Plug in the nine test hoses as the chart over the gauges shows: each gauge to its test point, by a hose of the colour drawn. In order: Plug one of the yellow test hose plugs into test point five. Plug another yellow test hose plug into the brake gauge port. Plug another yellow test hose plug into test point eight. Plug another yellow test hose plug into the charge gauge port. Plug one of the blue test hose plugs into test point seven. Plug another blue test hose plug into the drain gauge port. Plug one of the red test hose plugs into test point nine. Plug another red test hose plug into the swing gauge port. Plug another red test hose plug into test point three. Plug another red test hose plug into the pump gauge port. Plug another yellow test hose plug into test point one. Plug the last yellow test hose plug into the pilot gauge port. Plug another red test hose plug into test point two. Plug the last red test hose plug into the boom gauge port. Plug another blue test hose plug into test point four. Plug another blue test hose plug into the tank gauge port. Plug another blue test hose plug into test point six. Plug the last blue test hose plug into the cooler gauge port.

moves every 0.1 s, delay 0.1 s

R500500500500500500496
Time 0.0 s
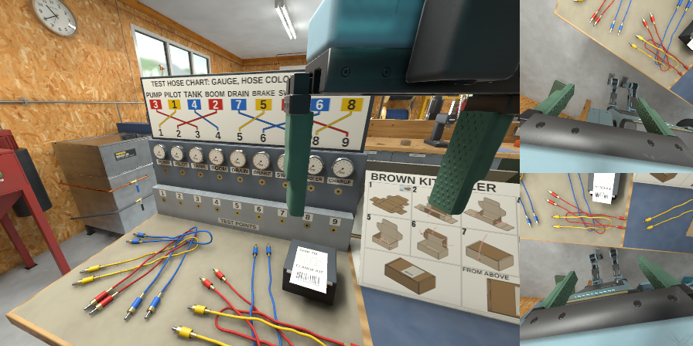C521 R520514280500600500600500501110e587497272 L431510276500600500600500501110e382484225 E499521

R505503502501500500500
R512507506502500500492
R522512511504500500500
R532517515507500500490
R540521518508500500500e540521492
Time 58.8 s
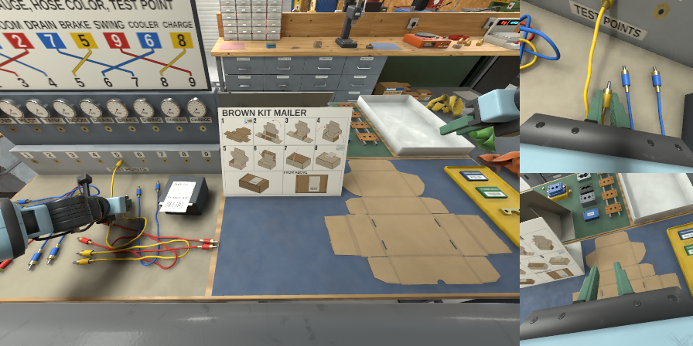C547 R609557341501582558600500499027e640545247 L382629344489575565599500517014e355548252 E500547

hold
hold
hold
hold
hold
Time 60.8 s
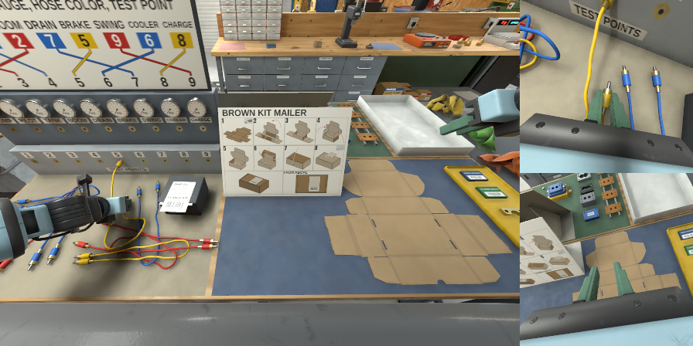C547 R609557341501582558600500499027e640545247 L382629344489575565599500517014e355548252 E500547

hold
L500494500
L500484502
L500470508
L501462514499500500500
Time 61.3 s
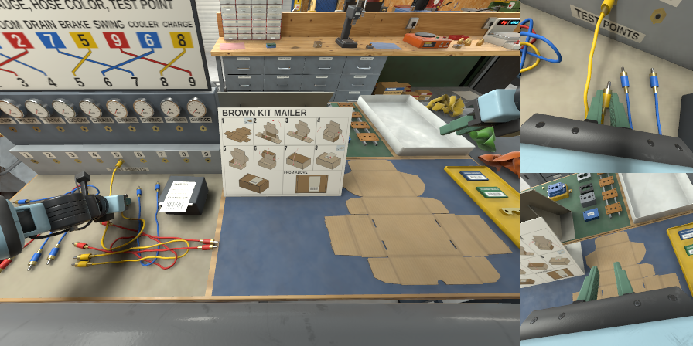C547 R609557341501582558600500499027e640545247 L382626344489575565599500517014e355547251 E500547

L502458523498502500500e502486508
L504458530497503500500e505485517
L505459535496503499500e508485523
L507460536496504499500
L508458536496505500500
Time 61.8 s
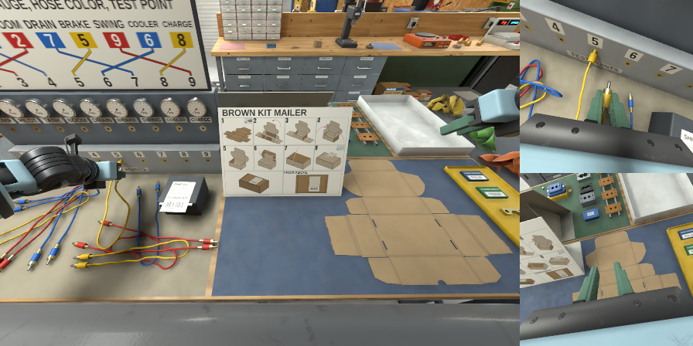C547 R609557341501582557600500499027e640545247 L384604357492578562599500513014e357539256 E500547

L509460532495505500500
L510464527494506500500
L511472522493507500500
L507488517
L503502514499501500500
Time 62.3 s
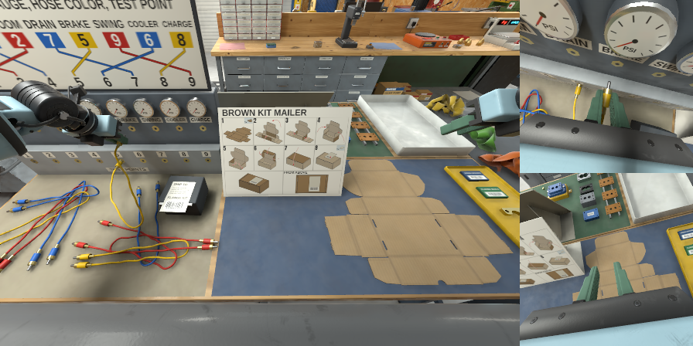C547 R609556341501582558600500499027e640545247 L390584373499584554600500502014e365532271 E500547

L500507508
hold
hold
hold
hold
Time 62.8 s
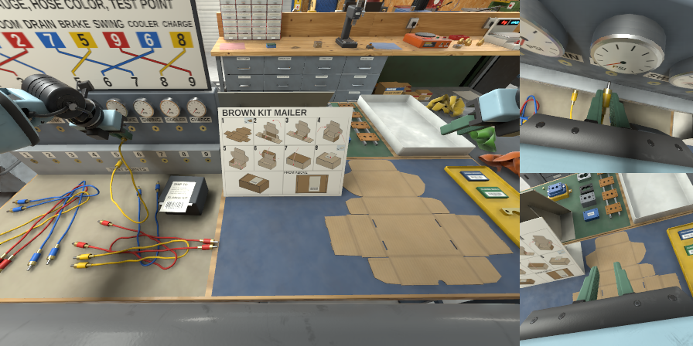C547 R609556341501582558600500499027e640544247 L390584377499585553600500501014e367532274 E500547

hold
hold
hold
hold
hold
hold
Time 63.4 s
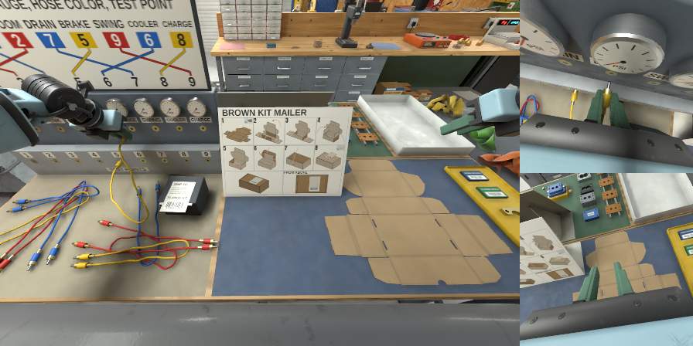C547 R609556341501582558600500499027e640545247 L390584377499585553600500501014e367532274 E500547

hold
hold
hold
hold
hold
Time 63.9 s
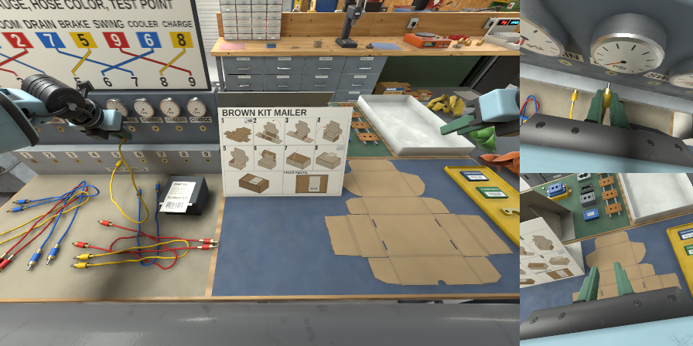C547 R609556341501582558600500499027e640544247 L390584377499585553600500501014e367532274 E500547

L500500505500501500500
L500500511
L501500513
L501500512
L500499511
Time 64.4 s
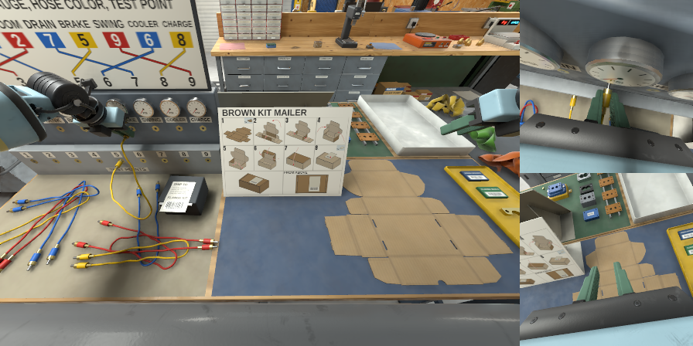C547 R609556341501582558600500499027e640544247 L390584381500585553600500500014e370532277 E500547

L500499513
L500499515
L500499516501500500500
L500499515
hold
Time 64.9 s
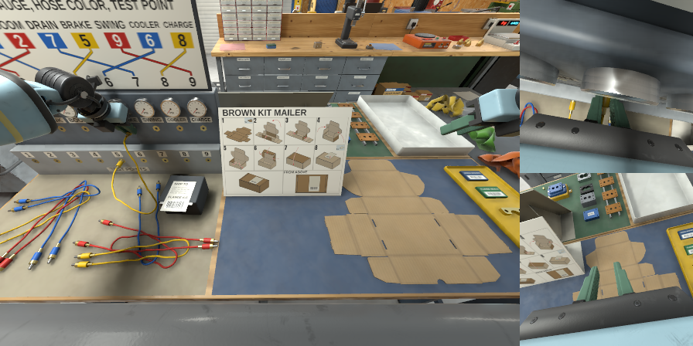C547 R609556341501582558600500499027e640545248 L390584385500586550600500500014e374533283 E500547

L500500508
L500500504e497497496
L500501503
L500501502
hold
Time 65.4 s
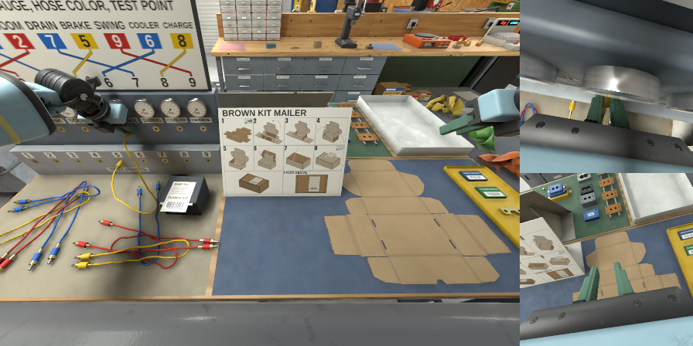C547 R609557341501582558600500499027e640545248 L390585384500586552600500500014e373532282 E500547

hold
hold
L501501499
L500501497
L500500498
L500500500499500500513
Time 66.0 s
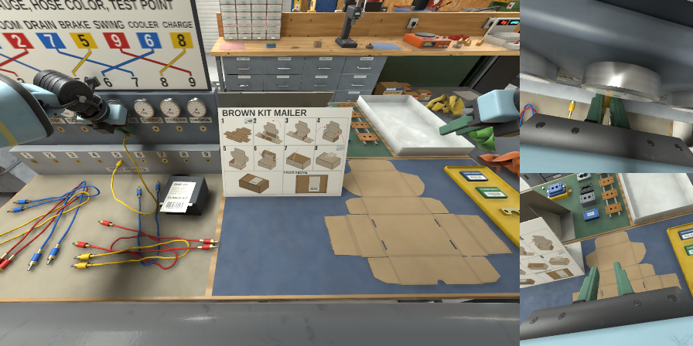C547 R609557341501582557600500499027e640545247 L390585384500585553600500500014e372532280 E500547

hold
hold
hold
hold
hold
L500492495
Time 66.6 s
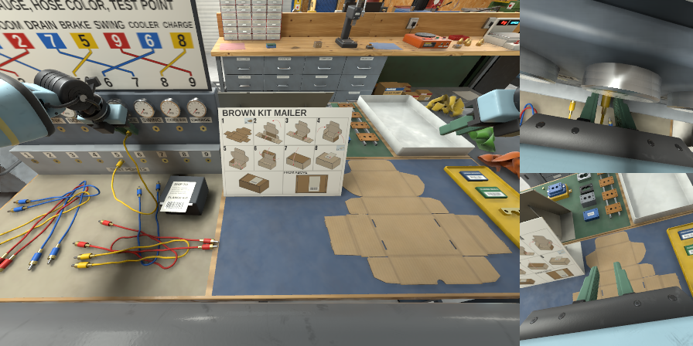C547 R609557341501582558600500499027e640545247 L390585384500585552600500500027e373532281 E500547

L500483487
L498476475500496500500
L497476464500490500500
L495484453501481500500
L493496445501473500500
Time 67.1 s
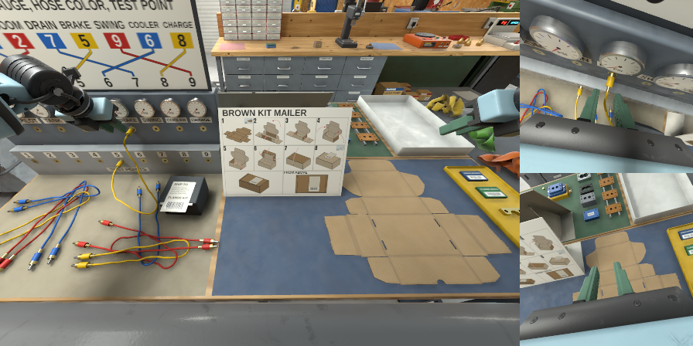C547 R609557341501582558600500499027e640545247 L389575371494585552599500510027e366529273 E500547

L491508443501469500500
L490517444501468500500e487504475
L490524446501468501500
L490528447500468501500
L490530448500468501500
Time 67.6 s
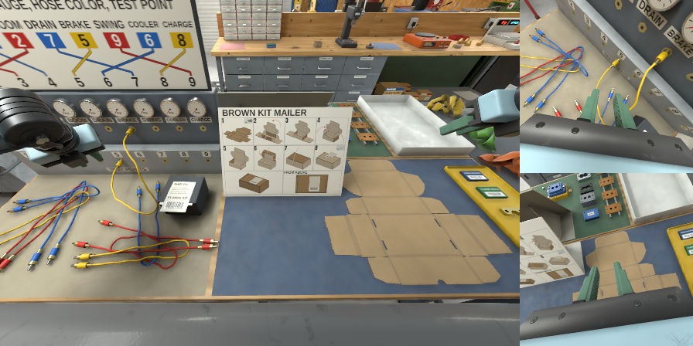C547 R609557341501582558600500499027e640545247 L384582341466584543578500563027e357530257 E500547

L489532448500468501500
L490534450500469501500
L490535451500469501500
L490536453500469501500
L491538456500469501500e500509500
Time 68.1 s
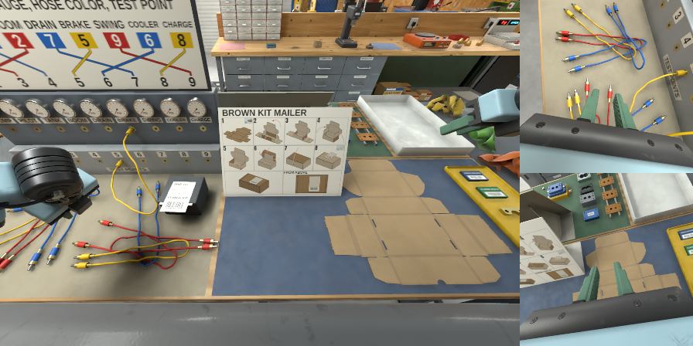C547 R609557341501582558600500499027e640545247 L378600314446583516529500596027e355537252 E500547

L493539462500473501500e501507503
L494538470500478501500
L497531482500487500500
L499522492
L500512497
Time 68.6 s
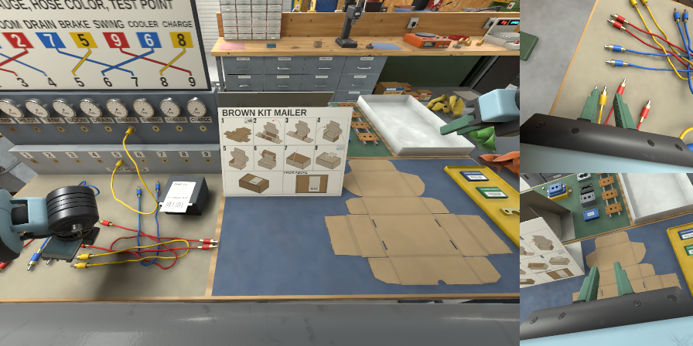C547 R609556341501582558600500499027e640545247 L375619298443582495491500600027e355542253 E500547

hold
hold
hold
L499505501500500500495
L499512501500500500493
L499516501
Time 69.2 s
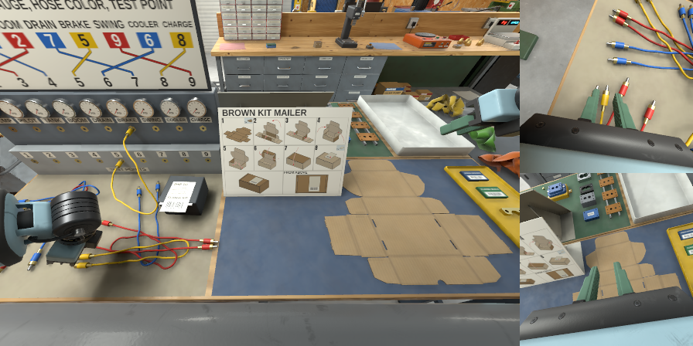C547 R609556341501582558600500499027e640545247 L375621298443582495491500600022e356543253 E500547

L499516501
L499514500
L500513499
L499513496500499499481
hold
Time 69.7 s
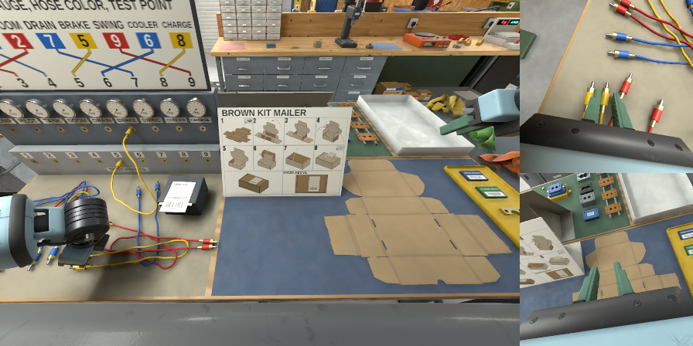C547 R609557341501582557600500499027e639545247 L375629298443582494491501600020e357545257 E500547

L499501500
hold
hold
hold
hold
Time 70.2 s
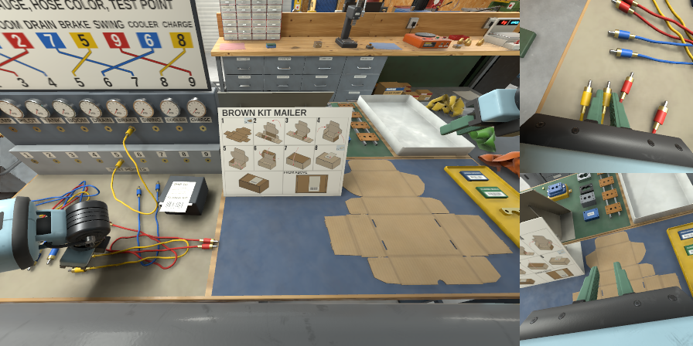C547 R609557341501582558600500499027e640545247 L375630298443582495490500600013e357545257 E500547

hold
hold
hold
hold
hold
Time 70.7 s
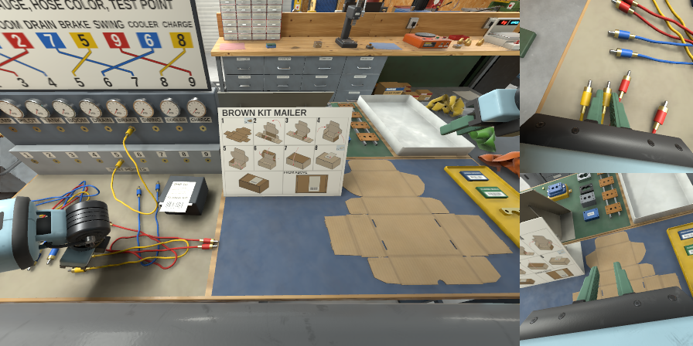C547 R609557341501582558600500499027e640545247 L375630298443582495490500600013e357545257 E500547

hold
L503491501500503499500
L506478502500506499500
L511463503500510498500
L516453504499513498500
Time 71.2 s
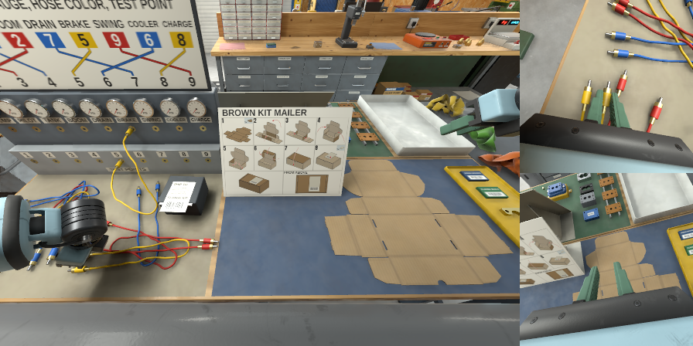C547 R609556341501582558600500499027e640545247 L376625298444583497495500600013e356544254 E500547

L523447506499515498500e498484494
L530446508499516497500
L536449510499518497500
L540454511499518497500
L545458512498518496500
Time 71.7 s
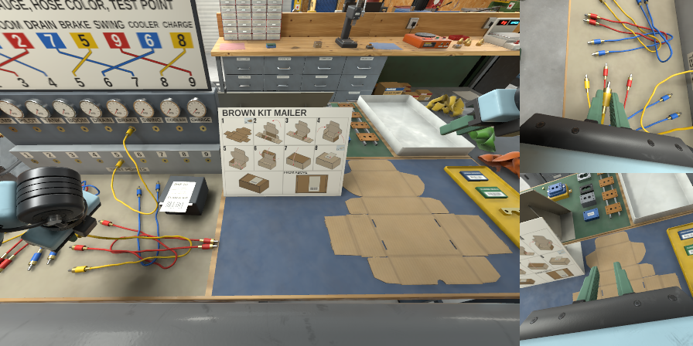C547 R609557341501582558600500499027e640545247 L390598302450586513524500597013e355537252 E500547

L548460513498519496500
L549461513498519496500e518473530
L549462513497519496500e522471530
L549462513497519496500e523473528
L548462513497519496500e524474525
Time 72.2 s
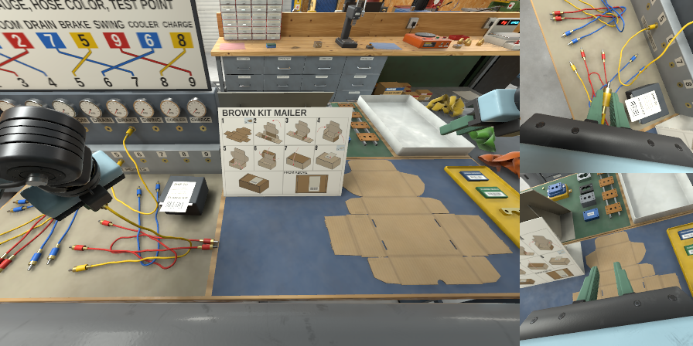C547 R609557341501582558600500499027e640545247 L416576308463589525557500582013e364524267 E500547

L548462513497518496500e527474524
L549462513497518497500e529474523
L548461513497519497500e530477521
L547459512497519497500e531478519
Re500498500 L543460511496518498500e530479515
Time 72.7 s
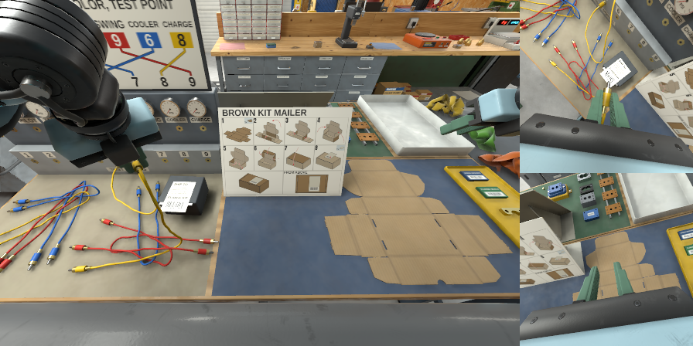C547 R609556341501582558600500499027e640545247 L442554315478593531582500557013e380510281 E500547

L539457511496517498500e529477510
L534453509497516498500e528470501
L529448507498515498500e526471498
L523449506497513499500e525477499
L518448506497512499500e524480499
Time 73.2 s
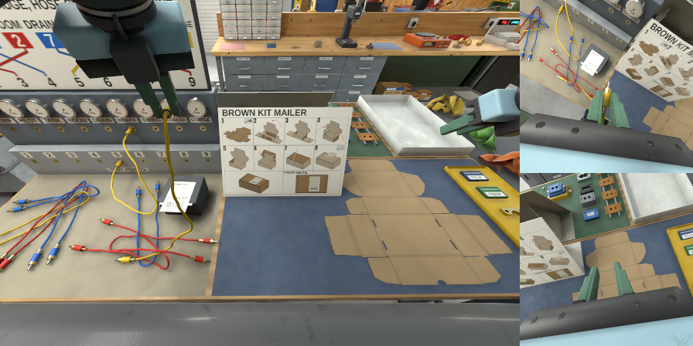C547 R609557341501582558600500499027e640544247 L463529320491595529596500528013e395496284 E500547

L514447505498512499500e524480497
L512449503498511500500e524475490
L510453502498509500500e524476489
L508458502499508500500e523482493
L506469503499506500500e520489497
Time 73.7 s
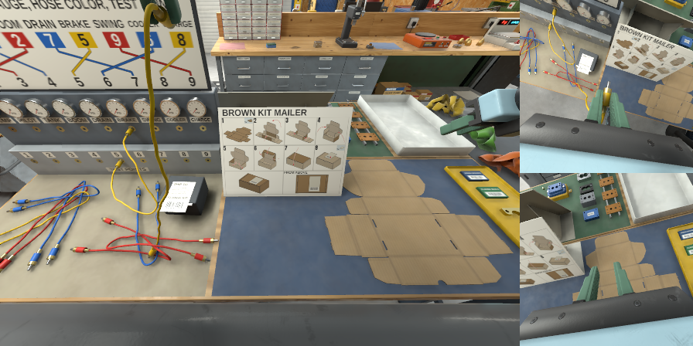C547 R609556341501582558600500499027e640544247 L471501321498597525600500507013e409483281 E500547

L505478502499504500500
L503489501
L500497500
hold
hold
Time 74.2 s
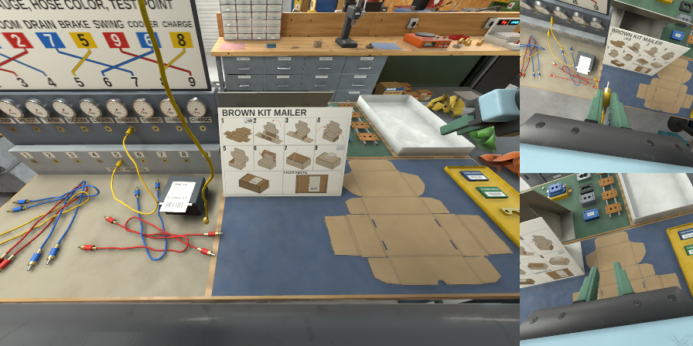C547 R609556341501582558600500499027e640544247 L473491322500597524600500500013e415480280 E500547

hold
hold
hold
hold
hold
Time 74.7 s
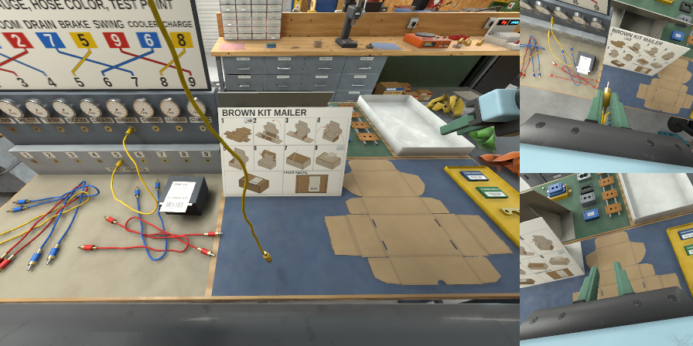C547 R609556341501582558600500499027e640544247 L473491322500597524600500500013e415480280 E500547

hold
hold
hold
hold
hold
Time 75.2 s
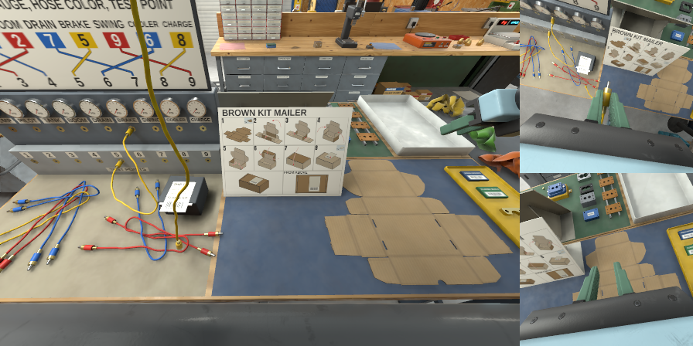C547 R609556341501582558600500499027e640544247 L473491322500597524600500500013e415480280 E500547

hold
hold
hold
hold
hold
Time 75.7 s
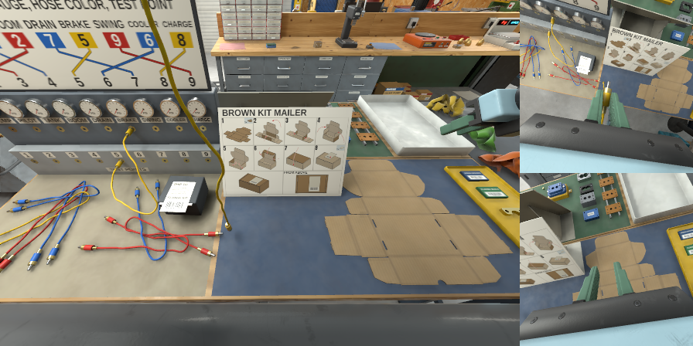C547 R609556341501582558600500499027e640544247 L473491322500597524600500500013e415480280 E500547

hold
hold
hold
hold
hold
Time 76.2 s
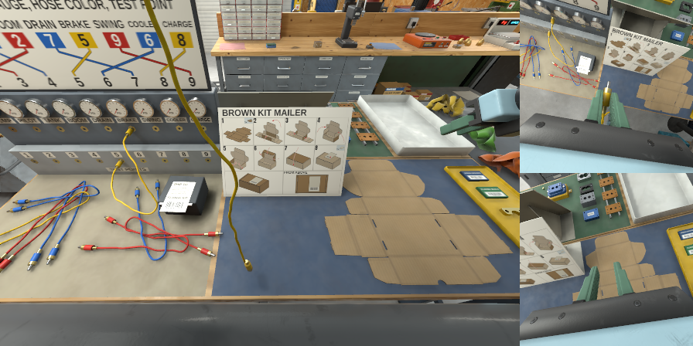C547 R609556341501582558600500499027e640544247 L473491322500597524600500500013e415480280 E500547

hold
hold
hold
hold
hold
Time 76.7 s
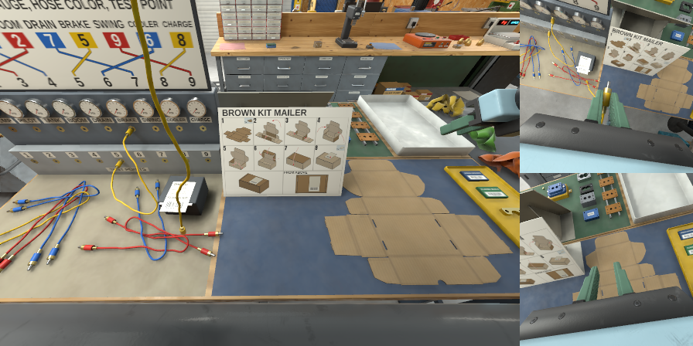C547 R609556341501582558600500499027e640544247 L473491322500597524600500500013e415480280 E500547

hold
hold
hold
hold
hold
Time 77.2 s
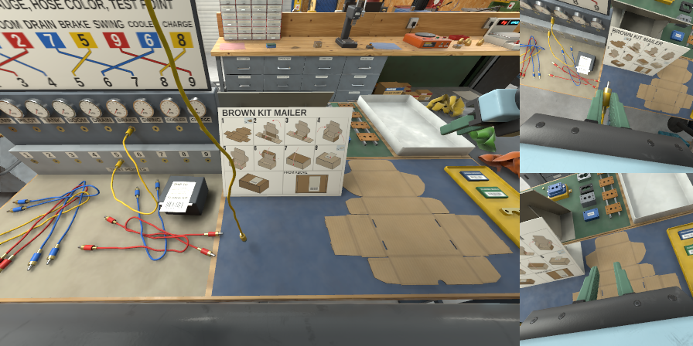C547 R609556341501582558600500499027e640544247 L473491322500597524600500500013e415480280 E500547

hold
hold
hold
hold
hold
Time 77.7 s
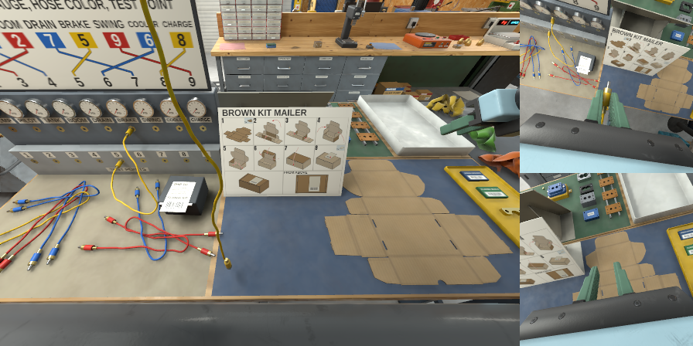C547 R609556341501582558600500499027e640544247 L473491322500597524600500500013e415480280 E500547

hold
hold
hold
hold
hold
